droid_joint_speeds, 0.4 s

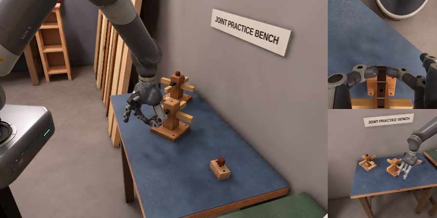R joints -6 36 43 114 -49 49 -89, 431 327 116, 1 2 -100, -83 55 0, 15, tips 0 -21 157, 30 95 176, 0 17 159, -30 98 175. Torso joints 797. Camera 545 -449 631, -6 87 -50, 100 8 2

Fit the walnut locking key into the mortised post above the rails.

[-0.02, 0.05, -0.01, -0.06, -0.01, 0.02, -0.03, 1.00, 0.000, 0.000, 0.000, 0.000, 0.000, 0.000, 0.000, 0.000, 0.000, 0.000, 0.000, 0.000, 0.000]
